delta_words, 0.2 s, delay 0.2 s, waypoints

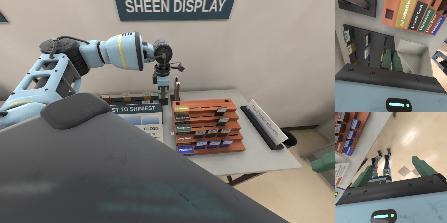R 361 243 41, 0 100 0, 84 0 -54, 110. L -23 363 452, -1 100 0, 8 0 -100, 5. Base. Head 33 47. Camera 588, 0 73 68, 100 0 0

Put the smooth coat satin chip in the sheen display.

R down 1 tipaway 0 L right 110 up 20 near 20 tipaway 0 close 5 B500500500
